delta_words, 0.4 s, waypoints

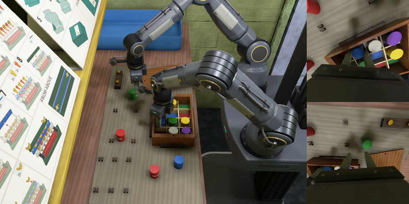R -74 931 953, 0 100 0, -11 0 99, 41. L 32 983 808, 0 100 0, 52 0 86, 35. Base. Camera 1050, 0 73 68, 100 0 0

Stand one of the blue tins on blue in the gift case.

L down 1 tipaway 0 open 15 B500500500
